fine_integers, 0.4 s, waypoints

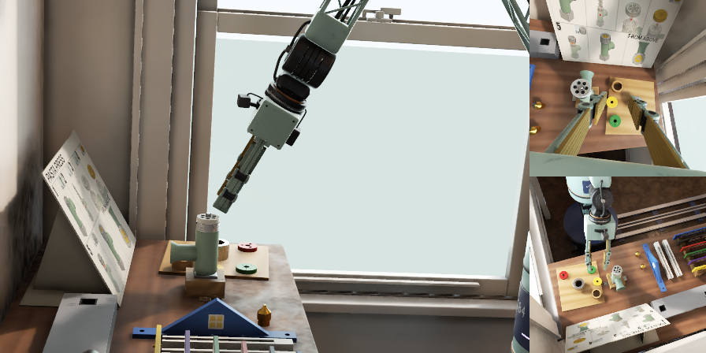R 769 -148 186, 43 -19 -88, -16 -98 13, 56. Camera 887 1665 674, -10 -97 -24, -99 9 7
76860,-14792,18640,28927,-1909,6753,5584

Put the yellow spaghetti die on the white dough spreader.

77703,-16041,7464,30543,3636,9028,5583
